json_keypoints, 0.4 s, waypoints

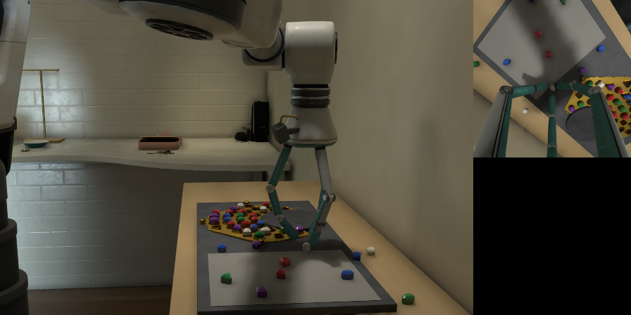R 534 28 42, 0 0 -100, -42 91 0, 24, tips 0 -19 199, 16 9 199, -16 9 199. Base. Camera 468 -741 301, -6 98 -17, 100 6 0
{"arm": {"points": [533.8, 28.7, 161.8, 543.5, 8.2, 41.9, 524.8, 48.6, 41.7], "thumb": [0.0, -18.6, 199.5], "index": [16.3, 9.4, 199.2], "middle": [-15.9, 9.3, 199.2]}, "base": [0.0, 0.0, 0.000]}

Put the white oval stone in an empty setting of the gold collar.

{"arm": {"points": [533.3, 30.5, 146.1, 540.9, 14.8, 26.1, 526.1, 45.8, 26.1], "thumb": [0.0, -14.1, 198.0], "index": [11.1, 6.1, 197.7], "middle": [-10.6, 6.6, 197.8]}, "base": [0.0, -0.1, 0.000]}
